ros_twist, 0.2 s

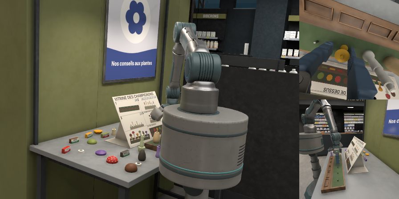R 341 -454 55, 0 2 -100, 11 99 2, 43. Base. Camera -357 1223 569, 44 -88 -17, -89 -46 7

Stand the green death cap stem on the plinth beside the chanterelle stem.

twist: {linear: {x: 0.000, y: 0.001, z: 0.014}, angular: {x: 0.00, y: 0.00, z: 0.00}}
gripper: {position: 0.043}
cmd_vel: {linear: {x: 0.000, y: 0.000}, angular: {z: 0.00}}
